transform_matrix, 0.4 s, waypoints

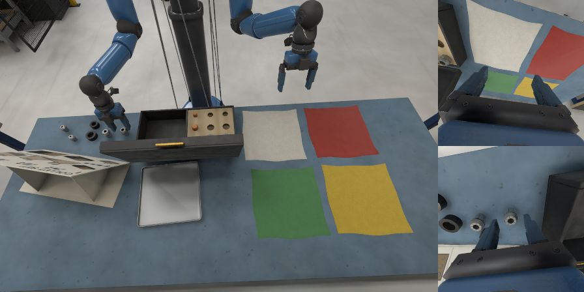R 444 -321 57, 14 1 -99, 0 100 1, 53. L 445 405 224, 34 0 -94, 0 100 0, 94. Base. Camera 958 106 788, -46 0 -89, 8 100 -4
right matrix: -0.990 -0.004 0.139 0.444 -0.003 1.000 0.011 -0.321 -0.140 0.010 -0.990 0.057; gripper: 0.053
left matrix: -0.940 -0.003 0.342 0.445 -0.003 1.000 0.002 0.405 -0.342 0.001 -0.940 0.224; gripper: 0.094
base: 0.000 0.000 0.000

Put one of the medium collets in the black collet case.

right matrix: -0.990 -0.004 0.141 0.444 -0.003 1.000 0.007 -0.320 -0.141 0.006 -0.990 0.033
